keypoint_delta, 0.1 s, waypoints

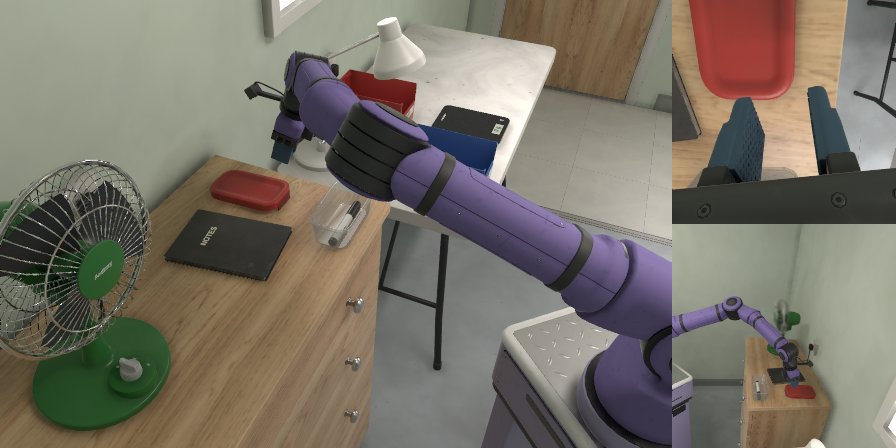R -107 696 1051, -29 95 9, 26 -1 97, 34. Camera 1756, 0 65 76, 100 0 0

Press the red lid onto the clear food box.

R489502506487497513503499507
